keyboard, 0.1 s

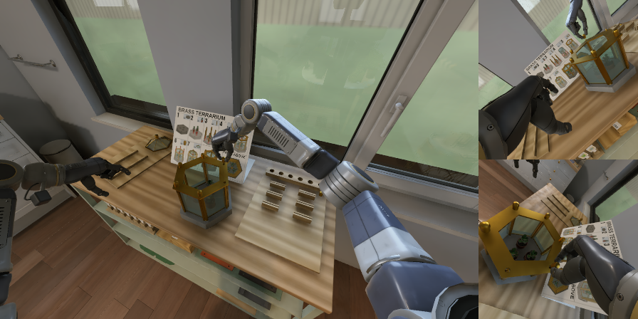R -59 436 511, 0 100 0, -91 0 42, 4, tips 15 34 124, 16 60 125, 7 45 63, -10 43 56, -22 42 51. L -411 448 398, 22 94 26, -60 34 -73, 51, tips 15 -2 124, 15 -92 125, 6 -44 74, -10 -40 66, -21 -39 60. Base. Camera 650, 0 66 76, 100 0 0

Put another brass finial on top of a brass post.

R> f1 x4
